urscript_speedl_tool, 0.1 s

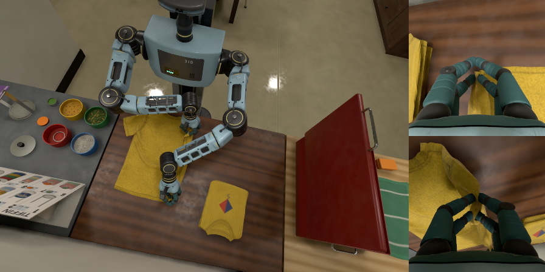R 25 904 398, 6 99 -12, 89 -11 -44, 0, tips 18 -8 131, 19 7 132, -19 2 130, -19 -13 130. L -58 936 66, 3 83 -56, -97 17 20, 0, tips 19 3 132, 19 -7 133, -19 -9 133, -19 8 132. Base. Camera 1783, 9 92 38, 99 -10 0

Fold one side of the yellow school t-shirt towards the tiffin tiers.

speedl(in_tool([-0.031, -0.088, -0.025, -0.08, 0.01, 0.38]), a=5) # right
rq_move(255) # right
set_thumb([0.000, 0.000, 0.000]) # right
set_index([0.000, 0.000, 0.000]) # right
set_middle([0.000, 0.000, 0.000]) # right
set_ring([0.000, 0.000, 0.000]) # right
speedl(in_tool([0.011, 0.058, -0.022, 0.00, 0.00, 0.00]), a=5) # left
rq_move(255) # left
set_thumb([0.000, 0.000, 0.000]) # left
set_index([0.000, 0.000, 0.000]) # left
set_middle([0.000, 0.000, 0.000]) # left
set_ring([0.000, 0.000, 0.000]) # left
set_base([0.000, 0.000, 0.00])
